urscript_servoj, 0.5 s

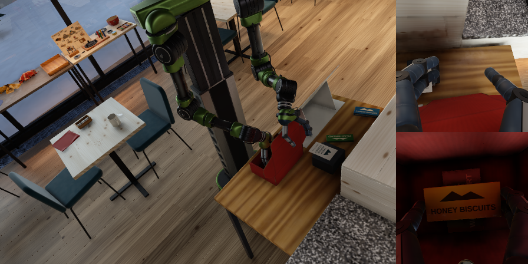R joints -27 -13 91 43 -54 78, 397 -6 872, 38 8 -92, 22 -98 0, 121, tips 0 -69 146, 12 68 147, -12 69 147. L joints -19 -3 115 31 -64 94, 560 32 1113, 65 -2 -76, 2 -100 5, 74, tips 0 46 145, 12 -45 147, -12 -45 147. Torso joints 820. Base. Camera 1230 -562 2102, -72 19 -66, 49 82 -30
servoj([-0.4774, -0.2315, 1.5861, 0.7433, -0.9355, 1.3530]) # right
rq_move(11) # right
set_thumb([0.000, -0.069, 0.146]) # right
set_index([0.012, 0.068, 0.147]) # right
set_middle([-0.012, 0.069, 0.147]) # right
servoj([-0.3290, -0.0523, 2.0086, 0.5363, -1.1128, 1.6467]) # left
rq_move(106) # left
set_thumb([0.000, 0.046, 0.145]) # left
set_index([0.012, -0.045, 0.147]) # left
set_middle([-0.012, -0.045, 0.147]) # left
set_torso([0.820])
set_base([0.000, 0.000, 0.0000])

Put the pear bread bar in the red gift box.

servoj([-0.3824, -0.2748, 1.8203, 0.7769, -1.1627, 1.3878]) # right
rq_move(7) # right
set_thumb([0.000, -0.071, 0.146]) # right
set_index([0.012, 0.070, 0.147]) # right
set_middle([-0.012, 0.070, 0.147]) # right
servoj([-0.2175, 0.0824, 1.8952, 0.3929, -1.4324, 1.2524]) # left
rq_move(149) # left
set_thumb([0.000, 0.031, 0.144]) # left
set_index([0.012, -0.033, 0.146]) # left
set_middle([-0.012, -0.033, 0.146]) # left
